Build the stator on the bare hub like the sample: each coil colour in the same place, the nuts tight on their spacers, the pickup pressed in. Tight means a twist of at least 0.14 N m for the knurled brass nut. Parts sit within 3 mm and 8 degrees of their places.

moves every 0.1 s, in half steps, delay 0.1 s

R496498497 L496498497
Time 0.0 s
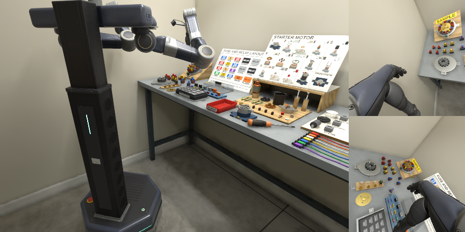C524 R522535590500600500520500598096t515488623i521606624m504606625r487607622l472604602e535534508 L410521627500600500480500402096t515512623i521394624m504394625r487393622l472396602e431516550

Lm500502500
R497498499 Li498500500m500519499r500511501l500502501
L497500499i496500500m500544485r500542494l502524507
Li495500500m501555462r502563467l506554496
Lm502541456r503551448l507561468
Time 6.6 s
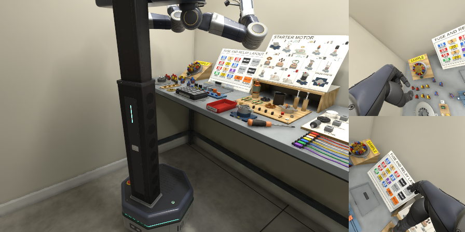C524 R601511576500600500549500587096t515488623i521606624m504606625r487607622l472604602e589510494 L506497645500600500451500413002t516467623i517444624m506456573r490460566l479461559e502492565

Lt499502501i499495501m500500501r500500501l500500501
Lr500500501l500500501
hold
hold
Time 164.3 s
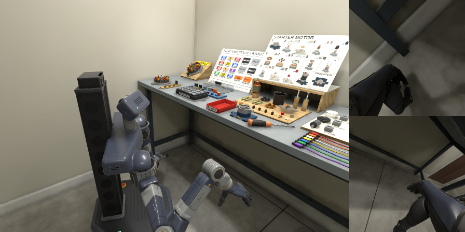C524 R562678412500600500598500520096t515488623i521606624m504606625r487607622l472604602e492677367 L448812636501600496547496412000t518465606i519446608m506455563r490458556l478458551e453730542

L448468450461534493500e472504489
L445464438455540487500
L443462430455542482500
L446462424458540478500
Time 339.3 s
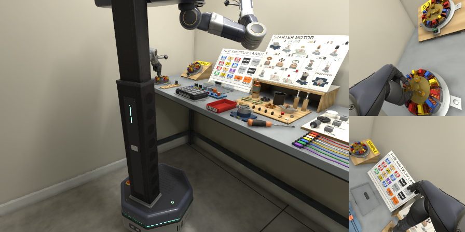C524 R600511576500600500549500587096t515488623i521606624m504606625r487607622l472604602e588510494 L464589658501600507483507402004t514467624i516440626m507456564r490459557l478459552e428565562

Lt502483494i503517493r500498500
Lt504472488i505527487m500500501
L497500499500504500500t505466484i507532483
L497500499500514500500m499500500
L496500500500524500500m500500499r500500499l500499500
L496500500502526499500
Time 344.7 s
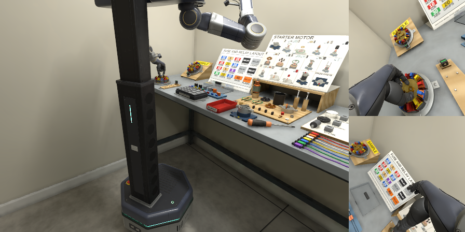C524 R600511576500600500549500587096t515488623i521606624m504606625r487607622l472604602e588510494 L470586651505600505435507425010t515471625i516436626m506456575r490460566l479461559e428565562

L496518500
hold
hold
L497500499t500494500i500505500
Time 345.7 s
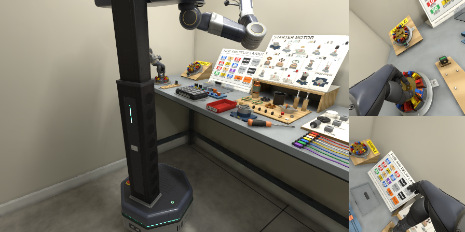C524 R600511576500600500549500587096t515488623i521606624m504606625r487607622l472604602e588510494 L470590651505600505435507425004t515467625i516439626m506456574r490460566l478461559e427565561

Lm500500497r500500497l501499497
Lt500488496m500500497r500500497
Lm500500497l500500498
Lt500489496m500500497r500500497l500500498
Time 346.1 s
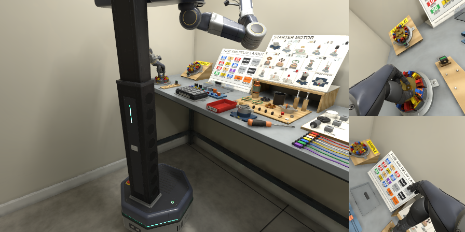C524 R600511576500600500549500587096t515488623i521606624m504606625r487607622l472604602e588510494 L469590651505600505435507425003t516466625i516440626m506456569r490460561l479460555e427565561

Lt500486495i501513495m500500497l500500498
Lt502477491i503522491m500500497r500499498l500499498
L499498498500502500500t503470487i505528487m500500497r500499498
L497498499500514500500l500499499
L498498501502526499500t503470487i506528486m500499498r499499498l500499499
L500498500502532499500
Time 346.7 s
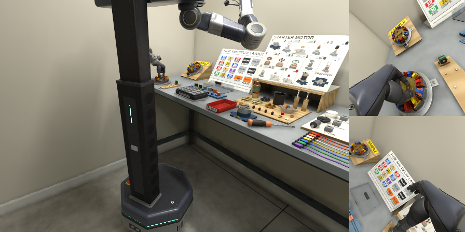C524 R600511576500600500549500587096t515488623i521606624m504606625r487607622l472604602e588510494 L470590651505600505431507428002t516465624i516440625m506456564r490459558l479459552e427565561

L500498500500532500500t501470487l500499499
L499498498499532498500m500500499r500499499
L499498498499532498500
L500498500500532500500
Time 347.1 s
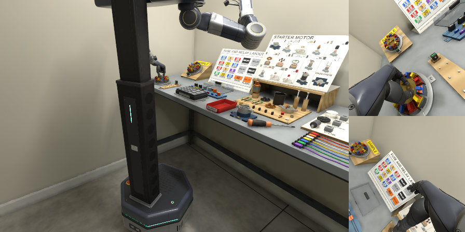C524 R600511576500600500549500587096t515488623i521606624m504606625r487607622l472604602e588510494 L469590651506600504416507446003t518466625i516441625m506455563r490458556l478458551e432565566

L499498498500530500500
L499498498500520500500t498470487
hold
hold
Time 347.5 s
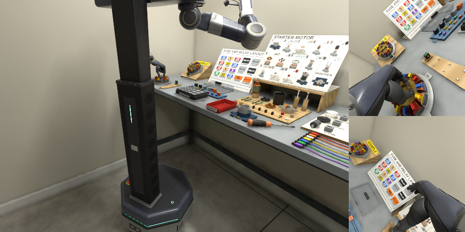C524 R600511576500600500549500587096t515488623i521606624m504606625r487607622l472604602e588510494 L470590651507600502407507464003t519466625i516441625m506455563r490457556l478458551e436564572

hold
L499498498500490500500t498481493i503518493
L499498498500480500500t500497499i501503499
L500498496500478500500t501501500i500499500
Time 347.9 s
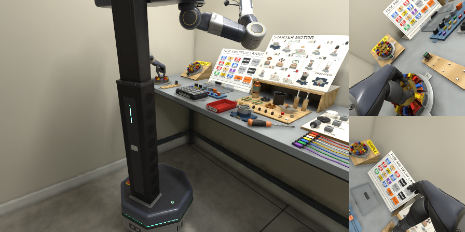C524 R600511576500600500549500587096t515488623i521606624m504606625r487607622l472604602e588510494 L470590651506600502408507462003t518466625i516441625m506455563r490457556l478458551e436564571

L498498496500478500500t501502500i500498500
L499498498500480500500t501503500i499497500
L499496498502480499500t500504500i499496500
L497496499502474499500i499497500
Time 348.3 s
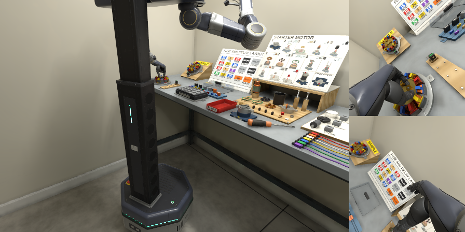C524 R600511576500600500549500587096t515488623i521606624m504606625r487607622l472604602e588510494 L470589651506600503415506447008t519469625i515438625m506455563r490457556l478458551e433565567

L497500499500466500500i500499500m500500501
L496502497500470500500t500502500
L496502497500482500500t500501500i500502500
L497502499500492500500
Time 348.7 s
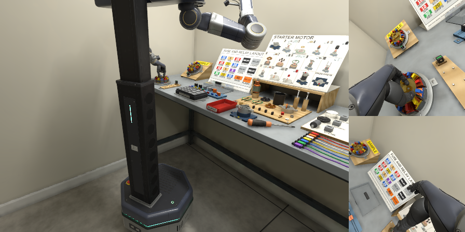C524 R600511576500600500549500587096t515488623i521606624m504606625r487607622l472604602e588510494 L470589651505600505429507430011t518471625i515435625m506455563r490457556l478458551e428565562

Lt497497500i501504500m500502511r500502510l501503509
Lt497495500i501506500
hold
Lt498500500i500506500
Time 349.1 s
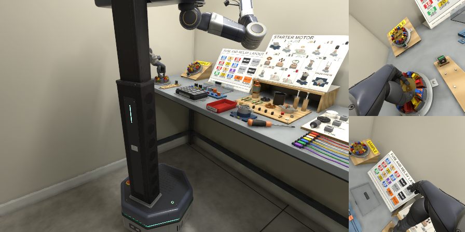C524 R600511576500600500549500587096t515488623i521606624m504606625r487607622l472604602e588510494 L470589651505600505432507427006t516469625i516439626m507457572r490460564l479461558e427565561

Lt499496498i500504498
Lt500491497i501508497m500500498r500500498l500500498
Lt501488497i502510496m500500497r500500497l501500497
Lm500500497
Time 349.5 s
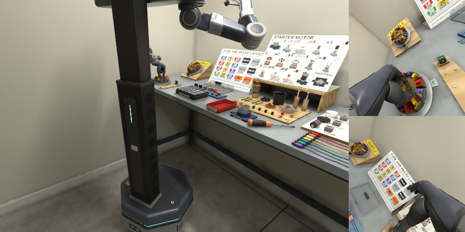C524 R600511576500600500549500587096t515488623i521606624m504606625r487607622l472604602e588510494 L470589651505600505432507427005t515468624i516441626m506457574r490459566l479461560e427565561

Lm500500497r500500497l501499497
Lt501490497m500500497r500500497
Lm500500497l500500498
Lt502487496i502513496m500500497r500500497l500500498
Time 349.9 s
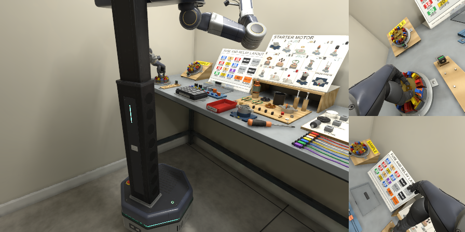C524 R600511576500600500549500587096t515488623i521606624m504606625r487607622l472604602e588510494 L470589651505600505432507427003t515467624i516441625m507457569r490459561l479460555e427565561

Lt503478492i504521491m500500497l500500498
Lt504471488i505528487m500500497r500499497l500499498
L497498499499510498500i502528486m500500497l500499498
L497498499500520500500t504471487i500528485m500499498r500499498
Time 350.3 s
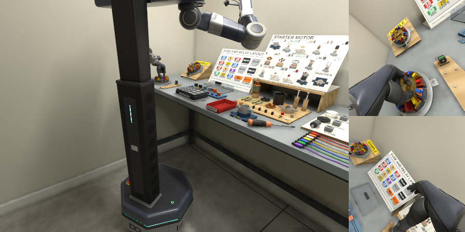C524 R600511576500600500549500587096t515488623i521606624m504606625r487607622l472604602e588510494 L470589651505600505431507428002t516466624i519442626m507457566r490459558l479460553e427565561

L496498502500522500500i503528486m500499498r500499498l500499499
L496498502500522500500l500499499
L496498502502524499500
L496498502502524499500
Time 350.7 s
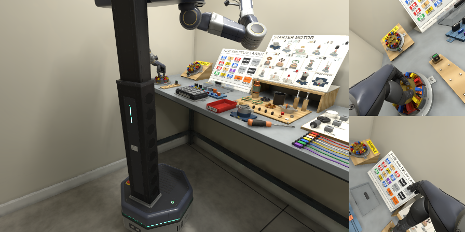C524 R600511576500600500549500587096t515488623i521606624m504606625r487607622l472604602e588510494 L470589651505600504419507441003t517466624i517441625m507456563r490458556l478459551e431565564

L496498502500524500500
L496498502499524498500
L498498501499524498500t499472488m500499499r499499500
L497498499500522500500
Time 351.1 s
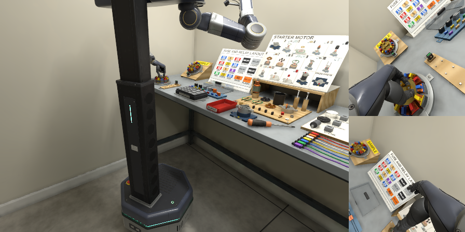C524 R600511576500600500549500587096t515488623i521606624m504606625r487607622l472604602e588510494 L470589651507600503410507457002t521466624i517441625m507456563r490458556l478458551e434564569

L497498499500522500500
L496498502500522500500
L496498502500514500500
hold
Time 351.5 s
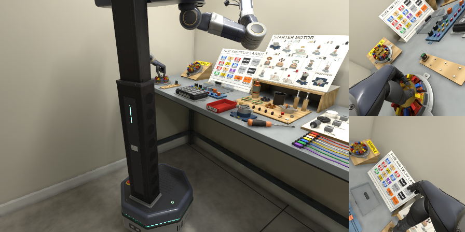C524 R600511576500600500549500587096t515488623i521606624m504606625r487607622l472604602e588510494 L470589651507600502404507472002t521465624i517442625m507455562r489457556l478458551e437563574

hold
L496498504500490500500t497479492i503522491
L496498502500480500500t499493498i501508498
L496498502502474499500t500501500i501499500
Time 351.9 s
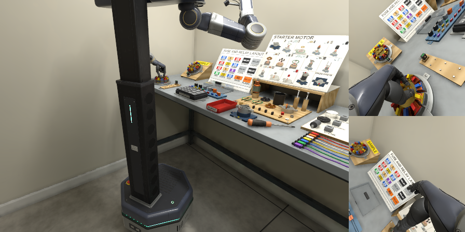C524 R600511576500600500549500587096t515488623i521606624m504606625r487607622l472604602e588510494 L470589651507600501405507470002t520465624i516442625m507455562r489457556l478458551e437563574

L496500502502474499500t501502500i501498500
L496498500500476500500t501502499i500497499
L496496497500474500500t501503500i500497500
L499498498500460500500t498503500i499496500m500501505r500501502l500501504
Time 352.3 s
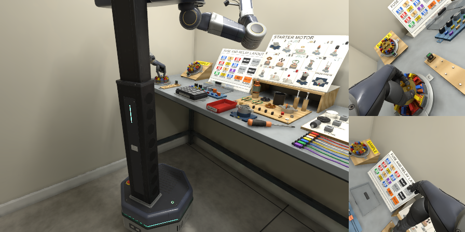C524 R600511576500600500549500587096t515488623i521606624m504606625r487607622l472604602e588510494 L470589651506600503412507452007t521469624i517438625m507455562r489457556l478458551e434564569

L498500496500450500500t496502500m500502507r500502506l500501503
L498500496500458500500t495502500m500501508r500501504l501502506
L497502499500472500500t496499500i499502500m499500508r500501507l501502506
L497502499500486500500t498495499i500506498m500500504r500501504l501501504
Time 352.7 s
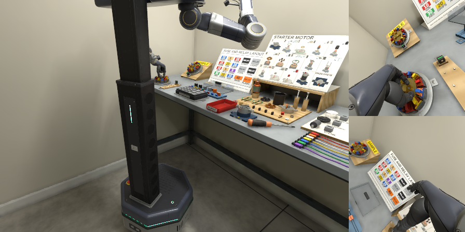C524 R600511576500600500549500587096t515488623i521606624m504606625r487607622l472604602e588510494 L470589651505600504430507429010t517470624i516435626m507457569r490459561l478460555e428565562

Lt500493499i501508498m500500499r501500500l501499499
Lt501491498i501509498r500500497l501499497
L497500499502500499500i501507498m500500497
Lt501492498m500500497r500500497l500500498
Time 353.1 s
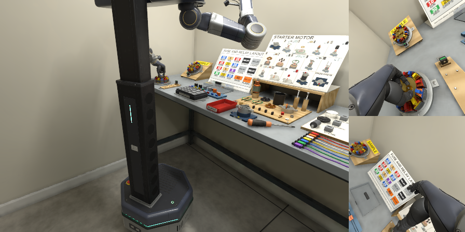C524 R600511576500600500549500587096t515488623i521606624m504606625r487607622l472604602e588510494 L470589651505600505434507425004t515467624i516440625m507456571r490459562l479460556e427565561

L497500499500500500500t501491498i501507498m500500497l500500498
Lm500500497r500499497l500500498
Lt501492498m500500497r500499497l500499498
Lm500500497l500499498
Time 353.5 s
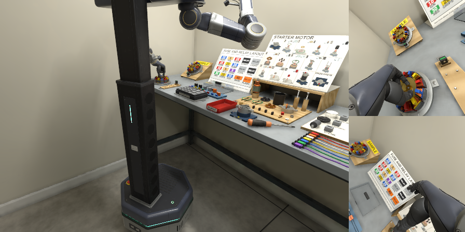C524 R600511576500600500549500587096t515488623i521606624m504606625r487607622l472604602e588510494 L470589651505600505434507425004t515466624i516440625m507456567r490459559l479460554e426565561

hold
Lt501489497i501511497m500499498r500499499l500499498
Lt502480493i503519493l500499499
L500500500500502500500t503474488i504525488
L498500501500510500500t504473488i505525488
L497500499500518500500t504472488i504526488m500500499r499499499
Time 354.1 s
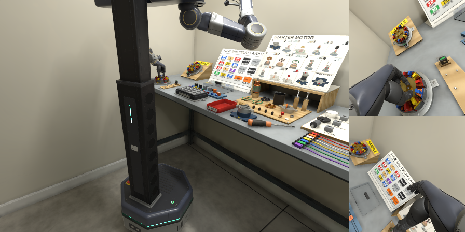C524 R600511576500600500549500587096t515488623i521606624m504606625r487607622l472604602e588510494 L470589651505600505434507425003t515466624i517441625m507455564r490458557l478458551e427565561

L497500499500522500500
L498498501500524500500
L498500501500524500500
L496500502499524498500
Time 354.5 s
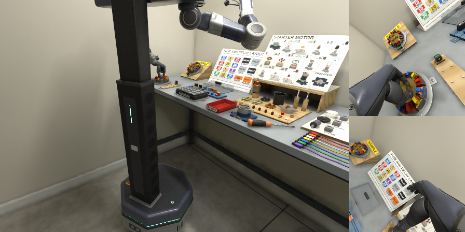C524 R600511576500600500549500587096t515488623i521606624m504606625r487607622l472604602e588510494 L470589651505600504423507437003t516466624i516441625m507455563r490457556l478458551e430565564

L498500501499524498500
L498500501500524500500
L498500501500524500500t498473488e525496523
L498500501500524500500
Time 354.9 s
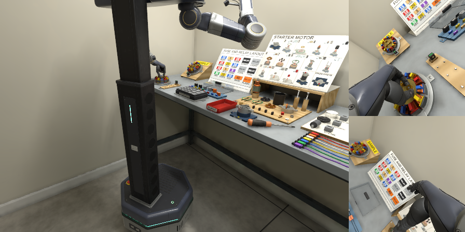C524 R600511576500600500549500587096t515488623i521606624m504606625r487607622l472604602e588510494 L470589651506600503414507450002t519466624i516441625m507455563r489457556l478458551e434564568

L500500500500524500500
L498500501500522500500
L498500501500514500500
Lt494474488i505527487
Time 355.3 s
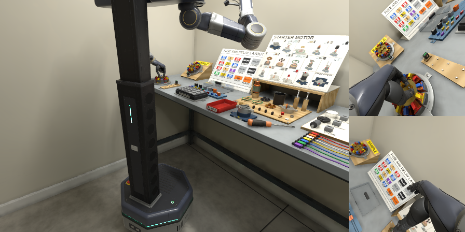C524 R600511576500600500549500587096t515488623i521606624m504606625r487607622l472604602e588510494 L469589652506600502406507466002t521465624i516441625m507455563r489457556l478458551e438563573

hold
hold
L499500498499508498500t492474489
L500498500499514498500
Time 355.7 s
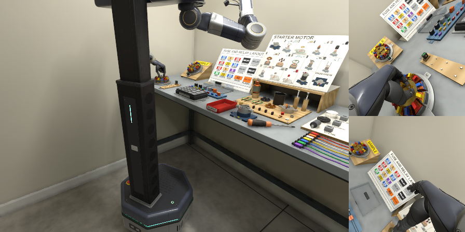C524 R600511576500600500549500587096t515488623i521606624m504606625r487607622l472604602e588510494 L469589652506600502405507471002t521465624i516441625m507455563r489457556l478458551e438563574

L498498501500516500500
L498500501502516499500
Lt491473488
hold
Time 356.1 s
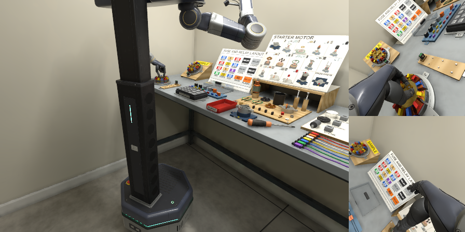C524 R600511576500600500549500587096t515488623i521606624m504606625r487607622l472604602e588510494 L470589652507600501402507481002t521465624i516441625m507455563r489457556l478458551e440563577

hold
L500500500500510500500
L500500500500518500500t490473488i505528486
L500500500500520500500
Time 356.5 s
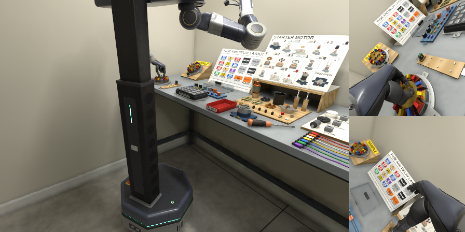C524 R600511576500600500549500587096t515488623i521606624m504606625r487607622l472604602e588510494 L470589652507600501402507484002t521465624i516441625m507455563r489457556l478458551e440562578

L500500500500520500500
L500500500500520500500t489473488
L498500501500518500500
L498500501500512500500
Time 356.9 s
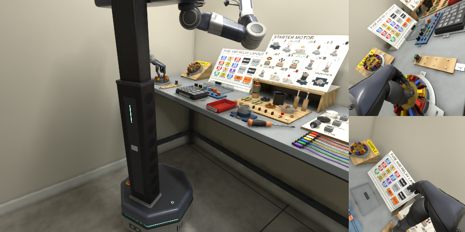C524 R600511576500600500549500587096t515488623i521606624m504606625r487607622l472604602e588510494 L470589652507600500400507500002t521465624i516441625m507455563r489457556l478458551e442561583

Lt487473488
hold
hold
L500500500502512499500
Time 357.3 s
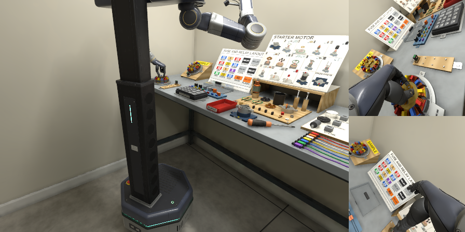C524 R600511576500600500549500587096t515488623i521606624m504606625r487607622l472604602e588510494 L470589652507600499400507503003t520465624i516441625m507455563r489457556l478458551e442560584

L500500500502522499500
L499500503500518500500
hold
hold
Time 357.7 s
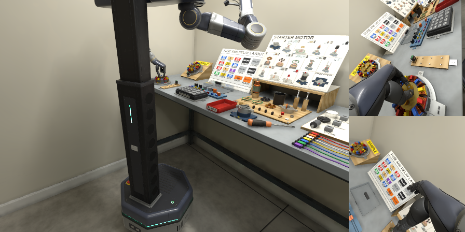C524 R600511576500600500549500587096t515488623i521606624m504606625r487607622l472604602e588510494 L470589652507600499401507513001t513465624i516442625m507455563r489457556l478458551e443559587

L498500496
L498500496502500499500t496481492i504522490
L498500496500492500500t498493498i501508498
L497500495499484498500t500501500i500499500
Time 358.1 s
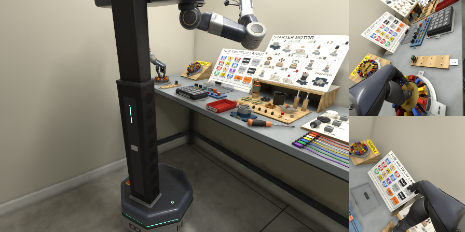C524 R600511576500600500549500587096t515488623i521606624m504606625r487607622l472604602e588510494 L470589652507600499401507511001t513465624i516441625m507455563r489457556l478458551e443560587

L496500493499480498500t501502500i500498500
L496500493500480500500t502503500i500497500
L497500495500486500500t502503500i500497500
hold
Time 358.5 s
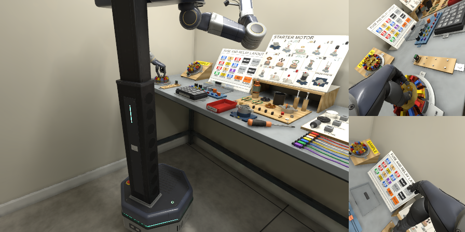C524 R600511576500600500549500587096t515488623i521606624m504606625r487607622l472604602e588510494 L470589651507600500400507497007t512468624i516438625m507455563r489457556l478458551e441561582

hold
Li500501500
L498496501t501504500i500498500m500500502r500501502l500501501
L497484499t501505500i500496500m500501505r500502503l501502503
L501472497500504500500m500501504r501503504l501503504
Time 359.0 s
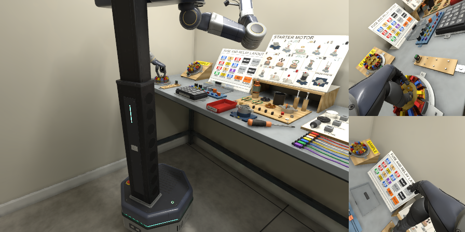C524 R600511576500600500549500587096t515488623i521606624m504606625r487607622l472604602e588510494 L470589651507600500400507496011t514472624i516436625m507455564r490458557l478459552e441561582

L512472492502520499500t501502500m500501507r500501506l501501505
L524476486502540499500m499500506
L535486480500552500500i500499500m500500503r500500504l500500503
L538496477500558500500i499499500m500500502e525482537
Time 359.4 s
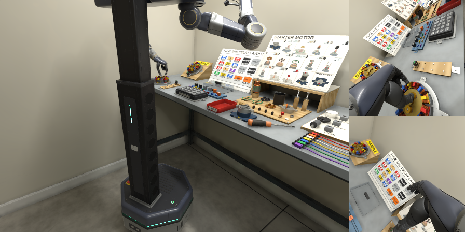C524 R600511576500600500549500587096t515488623i521606624m504606625r487607622l472604602e588510494 L473584649507600499401507512015t515474624i516432625m507457571r490459563l479461557e443560586

L536500478500556500500m500500502r500500502l500500502e521482534
L537498479500554500500e495486536
L539500476500552500500m500500502r500500501e477490538
L547506470500552500500l501500500e482488536
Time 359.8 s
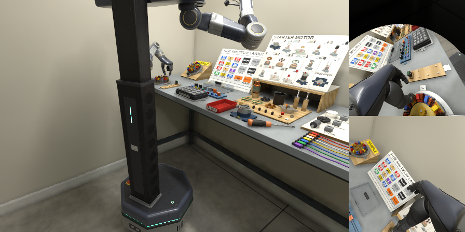C524 R600511576500600500549500587096t515488623i521606624m504606625r487607622l472604602e588510494 L483583644505600496418506557016t515475624i515431625m506457573r490459566l478461559e446556593

L558512464499544498500e501486524
L564518462499532498500
L555516468500520500500
L539512476500510500500
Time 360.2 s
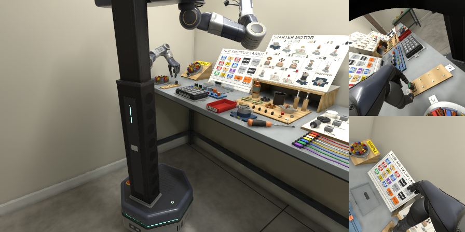C524 R600511576500600500549500587096t515488623i521606624m504606625r487607622l472604602e588510494 L496586636504600494439507579016t515475624i515431625m507457574r490460566l479461559e445554598

L520506486501504497500
hold
L497498499
L498498501500500500500
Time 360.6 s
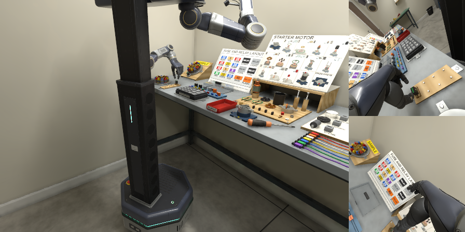C524 R600511576500600500549500587096t515488623i521606624m504606625r487607622l472604602e588510494 L500588634504600495441507581016t515475624i515431625m507457574r490460566l479461559e447554598

hold
hold
L497510499
L496524497
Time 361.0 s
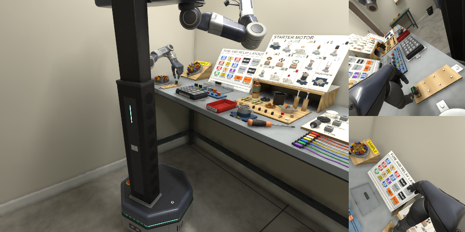C524 R600511576500600500549500587096t515488623i521606624m504606625r487607622l472604602e588510494 L501588634504600495441507581016t515475624i515431625m507457574r490460566l479461559e447554598

L496532497
L497532499
L497522499
L497508499500500500500
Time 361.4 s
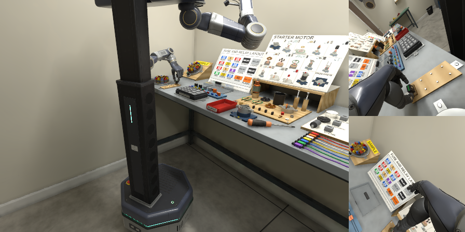C524 R600511576500600500549500587096t515488623i521606624m504606625r487607622l472604602e588510494 L500595634504600495441507581016t515475624i515431625m507457574r490460566l479461559e446554597

hold
hold
Lt500496500i500504500
hold
L497500499i500505500
